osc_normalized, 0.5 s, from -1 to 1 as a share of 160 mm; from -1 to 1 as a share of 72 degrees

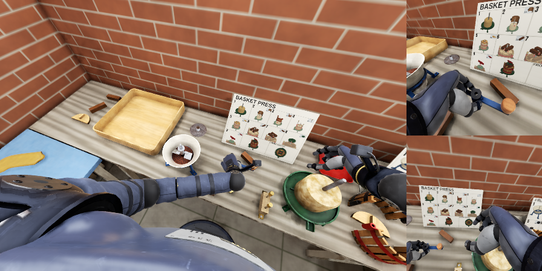R 450 -269 1099, 18 47 -87, 93 -37 0, 27, tips 15 18 125, 15 76 125, 6 44 74, -10 40 66, -21 39 60. L 480 -49 854, 32 -37 -87, -75 -66 0, 12, tips 15 -28 124, 15 -66 125, 6 -45 62, -10 -43 56, -22 -42 51. Base. Head 17 55. Camera 119 21 1568, 55 17 -82, 29 -96 0

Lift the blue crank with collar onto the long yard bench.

[0.000, 0.000, 0.000, 0.000, 0.000, 0.000, 0.43, 0.000, 0.000, 0.000, 0.000, 0.000, 0.000, 0.000, 0.000, 0.000, 0.000, 0.000, 0.000, 0.000, 0.000, 0.000, -0.036, -0.135, -0.440, 0.000, 0.000, 0.000, 1.00, 0.000, 0.000, 0.000, 0.000, 0.000, 0.000, 0.000, 0.000, 0.000, 0.000, 0.000, 0.000, 0.000, 0.000, 0.000, 0.000, 0.000, 0.000, 0.000, 0.000]
